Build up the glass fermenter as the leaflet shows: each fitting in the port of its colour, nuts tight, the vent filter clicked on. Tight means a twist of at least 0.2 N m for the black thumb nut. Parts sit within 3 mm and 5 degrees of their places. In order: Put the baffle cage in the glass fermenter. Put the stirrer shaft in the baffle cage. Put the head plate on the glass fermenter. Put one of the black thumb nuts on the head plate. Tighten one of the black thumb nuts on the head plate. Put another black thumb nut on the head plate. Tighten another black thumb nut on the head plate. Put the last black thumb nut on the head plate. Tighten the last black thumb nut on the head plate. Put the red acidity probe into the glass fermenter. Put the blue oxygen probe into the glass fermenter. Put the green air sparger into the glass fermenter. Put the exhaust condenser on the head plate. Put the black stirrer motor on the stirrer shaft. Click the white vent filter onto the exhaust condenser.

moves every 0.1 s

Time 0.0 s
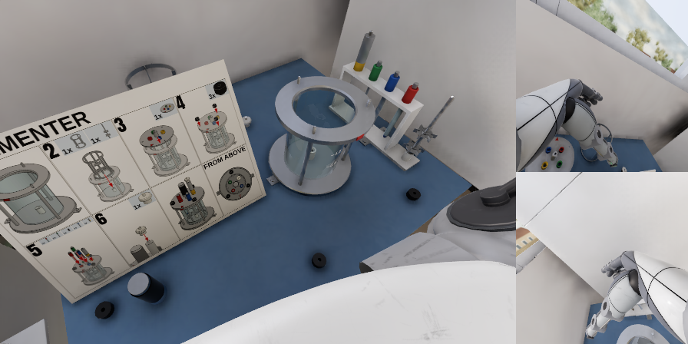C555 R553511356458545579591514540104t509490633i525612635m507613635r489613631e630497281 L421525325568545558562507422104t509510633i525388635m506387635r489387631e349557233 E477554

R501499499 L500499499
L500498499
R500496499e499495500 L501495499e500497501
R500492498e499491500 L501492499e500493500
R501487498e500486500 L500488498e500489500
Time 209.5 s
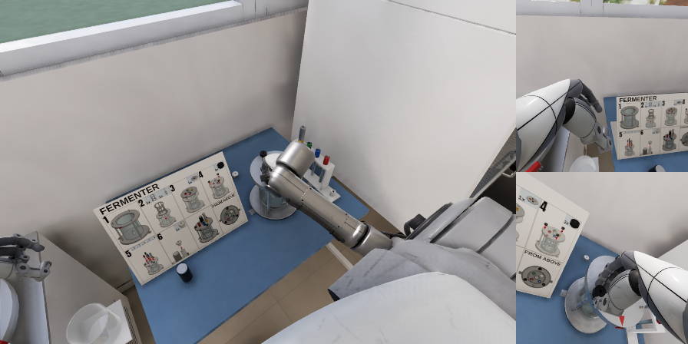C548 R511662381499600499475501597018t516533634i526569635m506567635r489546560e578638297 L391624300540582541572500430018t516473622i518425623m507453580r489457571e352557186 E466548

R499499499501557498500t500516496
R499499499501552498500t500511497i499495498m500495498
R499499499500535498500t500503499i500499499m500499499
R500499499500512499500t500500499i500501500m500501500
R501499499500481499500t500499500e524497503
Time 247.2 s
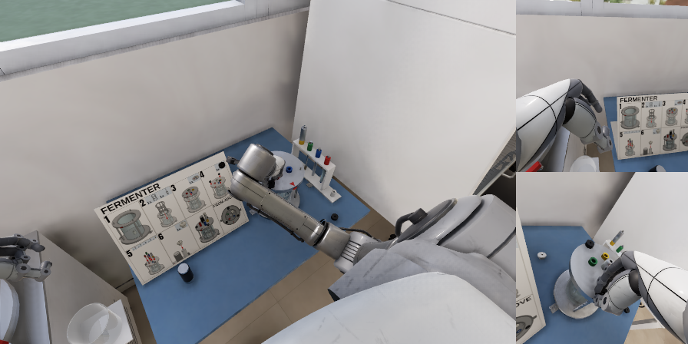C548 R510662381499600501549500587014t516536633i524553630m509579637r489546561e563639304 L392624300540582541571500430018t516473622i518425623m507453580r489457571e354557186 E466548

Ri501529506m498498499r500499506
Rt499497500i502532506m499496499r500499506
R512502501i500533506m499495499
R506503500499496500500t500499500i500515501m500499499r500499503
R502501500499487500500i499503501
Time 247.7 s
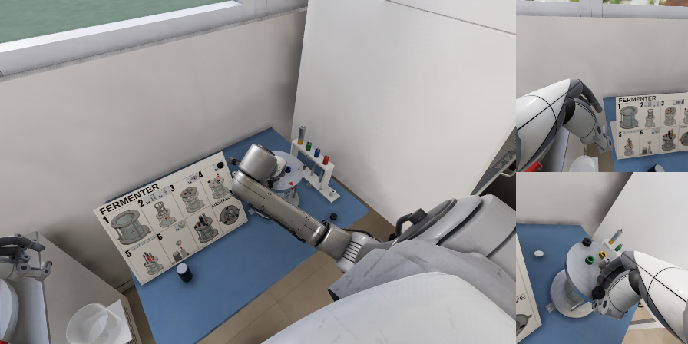C548 R511662381500600500547500588034t515527634i526580635m507575635r489543570e563639304 L392624300540582541571500430018t516473622i518425623m507453580r489457571e352557186 E466548

R502501500500479500500t501503500i500500501m500498500r500500501
R502501500500474500500t501507500i501494500m500494500
R502499500500476500500t502511501i500488500m500490501
R502499500500484501500t501509501i500487500m500490501e522492504
R501499500500492501500t500497500i500488500m500496500
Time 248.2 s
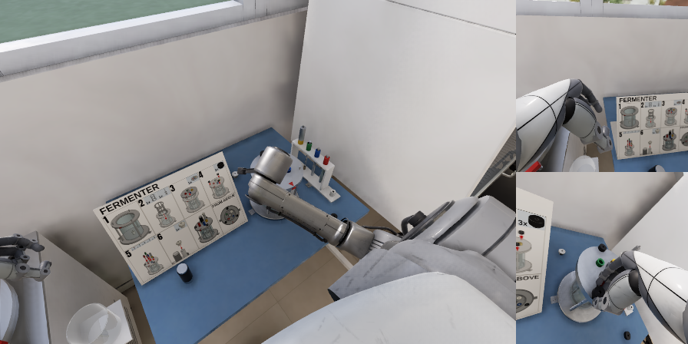C548 R511662381501600500512500599021t515532635i525571636m507568636r489543571e576636304 L391624300540582541571500430018t516473622i518425623m507453580r489457571e352557186 E466548

R501500499t501507497i500498499m500497498
Rt503523491i499494496m499491494r500500497
Rt505537484i498489494m499485492
Rt504532488i498489496m499486494r500500497
Rt504533486i498487496m499484493r500500497
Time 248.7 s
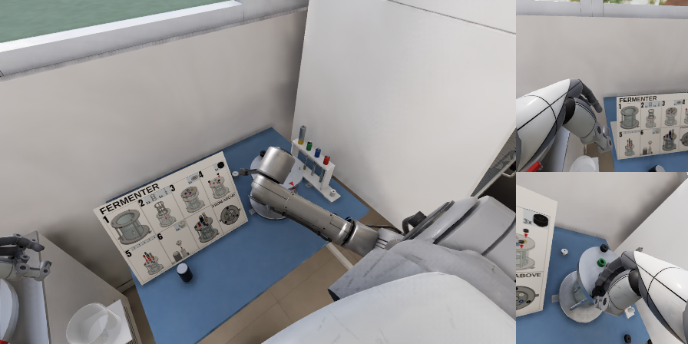C548 R511663381500600500510500600017t516534634i526569634m507568635r489543568e577635304 L391624300540582541571500430018t516473622i518425623m507453580r489457571e353557186 E466548

R500498500500503500500t503532487r500500497
R500499500500509500500t503529489i498489497m500486494r500500497
R500499500500517500500t503532486i497487496m500484493r500501497
R500499500500523500500t504536483i497486495m499482491r500501497
R500499500500526500500t504538482i497485495m498481491r500501497
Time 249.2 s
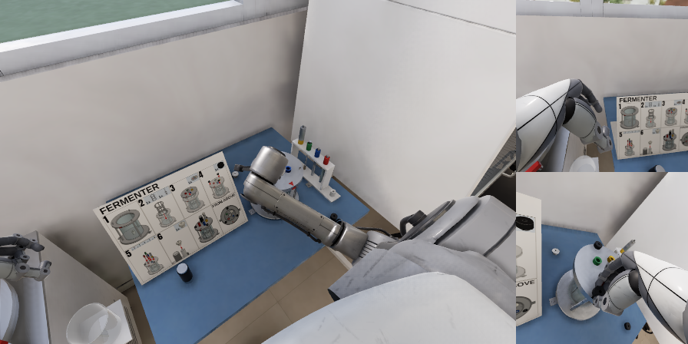C548 R511663381500600500525500597018t516534634i526568635m507568635r489544564e570638303 L391624300540582541572500430018t516473622i518425623m507453580r489457571e352557186 E466548

R501499500500522500500t504538482r500501497
R501499500500514500500t504538482i497484494
Rt504537482r500501499
R502499500t504537482r500501499
Rt504537482
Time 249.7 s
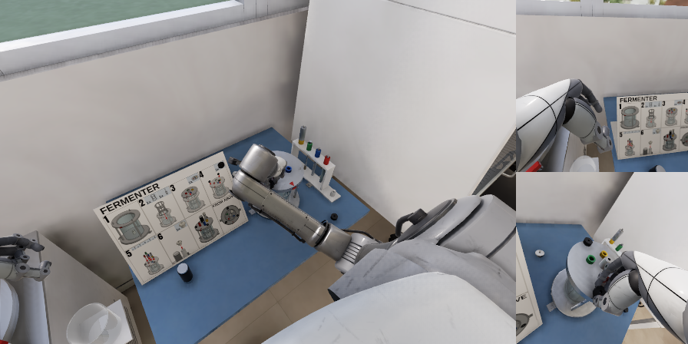C548 R511662381500600500548500587016t516535634i526568635m504567635r489546561e562639303 L391624300540582541571500430018t516473622i518425623m507453580r489457571e353557186 E466548

Rt504537482
Rt503537482m502481490
R502499500500501500500t501522492i498492497m501489495
Rt500502500i500499500m500499500
Rt500499500i499500500m498500500
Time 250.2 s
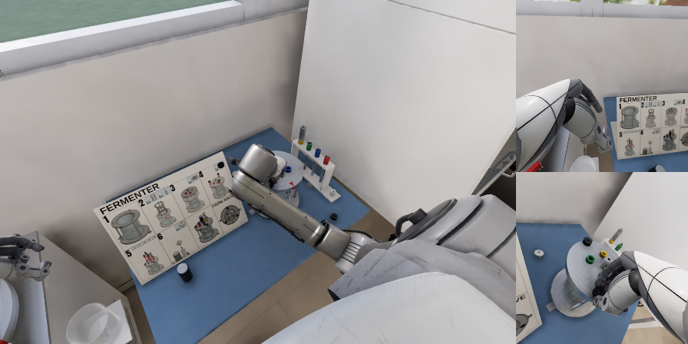C548 R511662381500600500549500587018t516534634i527569635m505568635r489546560e562639303 L391624300540582541572500430018t516473622i518425623m507453580r489457571e353557186 E466548

Ri500501500
Rm499501500
Rt500501500i500501500
Rt500497499i500504500m499505500
Rt499493499i500507500m501506500r500498505
Rt499492499i499507500m502505500r500499506
Rt499496501i499504501m503503500r500500507
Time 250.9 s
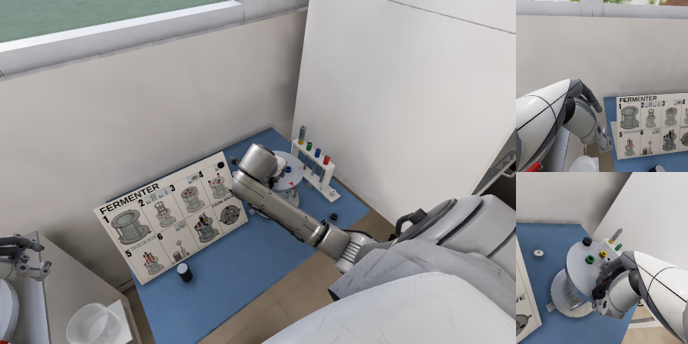C548 R511662381500600500549500587033t515526633i526576635m505574635r489545564e562639303 L391624300540582541571500430018t516473622i518425623m507453580r489457571e353557186 E466548

R502495499501500500500t500499501i499500501r500499506
R503485499r500499505
R509476498504501501500t500498500i500501500m500503500e507496504
R522472497509501502500m500503500
R536478495512502502500
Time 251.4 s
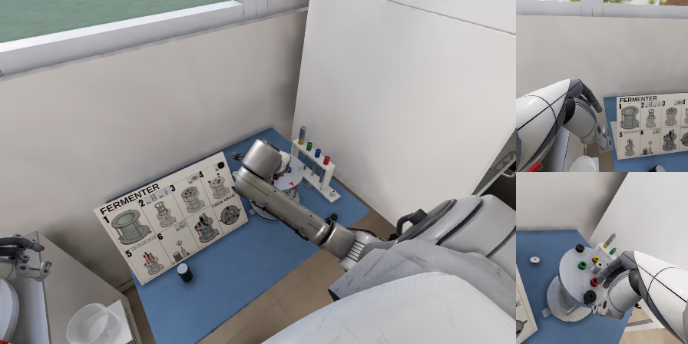C548 R515654381499600506550495586038t514524634i526578636m506578635r489544571e566639303 L391624300540582541571500430018t516473622i518425623m507453580r489457571e353557185 E466548

R547489493510502501500
R553498494508502499500
R555503495506502498500e545493474
R554508495504502499500e543491474
R552513495502503499500e538490473
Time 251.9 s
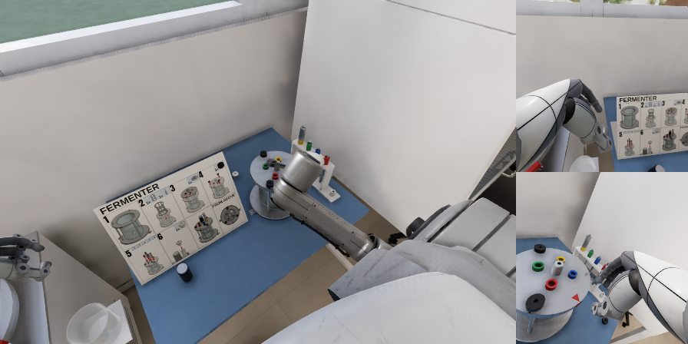C548 R540653379500598519553484584039t514523634i526578636m506579635r489544571e587636290 L391624300540582541571500430018t516473622i518425623m507453580r489457571e352557186 E466548

R550520495e532490473
R546526496499502499500e526491475
R542533496497502499500e521492480
R538537497495502499500e516493485
R534540498493502500500e511495489
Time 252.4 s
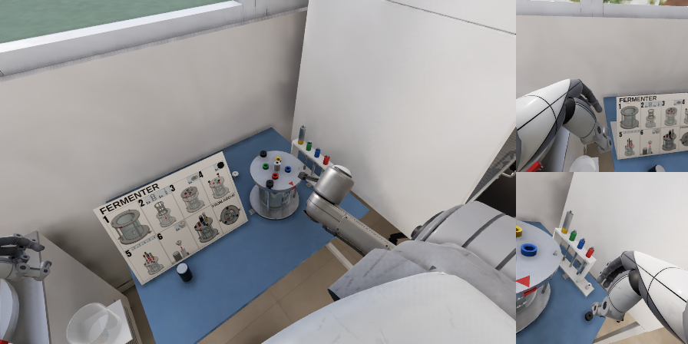C548 R561666378502599517555485582039t514523634i526578636m506579635r489544571e601632278 L391624300540582541571500430018t516473622i518425623m507453580r489457571e352557186 E466548

R531542498493502500500e507496493
R526544498493501500500e504498496
R520544498493501501500e499501500
R513539499494501501500e496503503
R506530500496500501500
